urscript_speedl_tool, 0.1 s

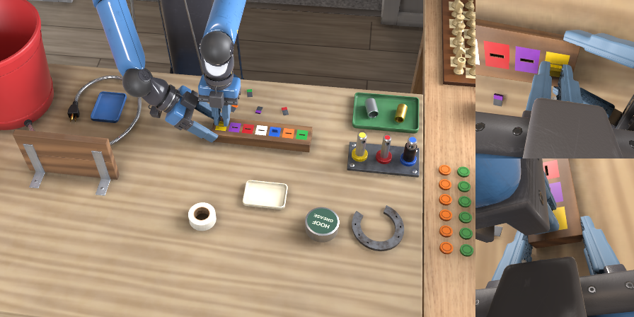R -130 1312 1138, 78 61 -15, -18 0 -98, 60. L -109 1291 1142, -1 100 -9, -98 0 19, 13. Camera 1338, -4 79 62, 100 5 0

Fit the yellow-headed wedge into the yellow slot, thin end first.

speedl(in_tool([0.000, 0.000, 0.000, 0.00, 0.00, 0.00]), a=5) # right
rq_move(120) # right
speedl(in_tool([0.002, 0.001, -0.020, 0.00, 0.00, 0.00]), a=5) # left
rq_move(245) # left
